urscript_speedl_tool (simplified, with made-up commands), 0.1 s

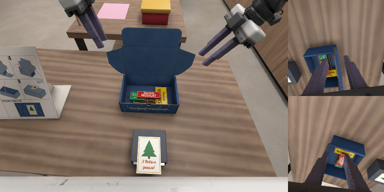R 230 334 413, -47 88 6, 8 11 -99, 40. L -163 301 469, 26 96 -6, 6 4 100, 40. Base. Head 0 55. Camera 551, 0 82 57, 100 0 0

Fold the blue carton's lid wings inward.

right: speedl(in_tool([0.016, -0.089, -0.030, -0.18, -0.22, 0.57]), a=5)
right: rq_move(175)
left: speedl(in_tool([0.000, 0.000, 0.000, 0.00, 0.00, 0.00]), a=5)
left: rq_move(175)
set_base([0.000, 0.000, 0.00])
set_head([0.00, 0.00])
